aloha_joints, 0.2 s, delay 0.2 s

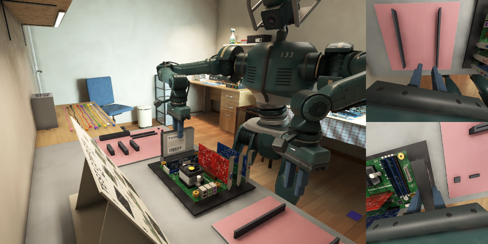R joints 77 57 -85 116 -100 88 76, 402 -234 130, 0 -1 -100, -29 -96 1, 26. L joints 106 43 -123 98 -80 68 18, 476 229 130, -1 1 -100, -52 -85 0, 24. Torso joints 420. Base. Camera 1000 319 443, -71 -63 -31, -66 75 1
[1.855, 0.744, -2.148, 1.706, -1.400, 1.179, 0.317, 0.22, 1.337, 0.995, -1.482, 2.029, -1.742, 1.541, 1.328, 0.23, 0.420, 0.000, 0.000, 0.000]

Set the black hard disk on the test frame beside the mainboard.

[1.855, 0.744, -2.149, 1.708, -1.401, 1.179, 0.318, 0.22, 1.328, 0.995, -1.486, 2.028, -1.752, 1.533, 1.328, 0.00, 0.420, 0.000, 0.000, 0.000]
